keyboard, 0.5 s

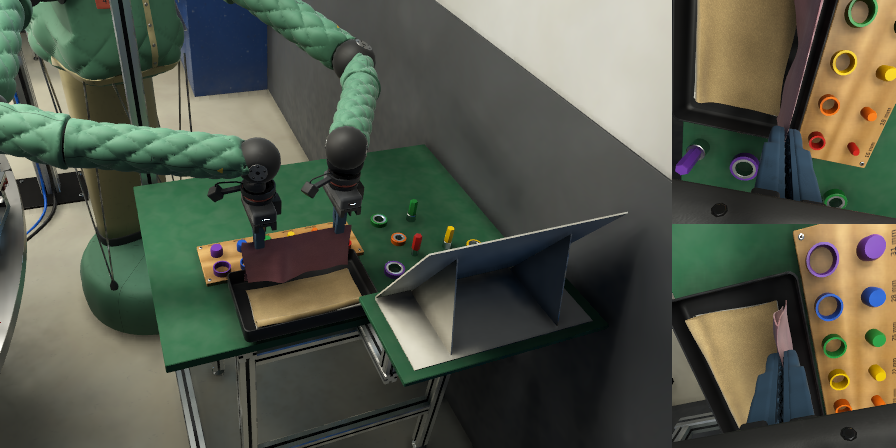R -104 845 933, 0 100 0, -35 0 94, 2. L 67 845 997, 0 100 0, -35 0 94, 2. Base. Camera 1771, 5 64 76, 100 -7 0

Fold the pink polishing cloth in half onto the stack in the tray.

R> d6 f20 s17 z2 L> d6 f20 s18 z2
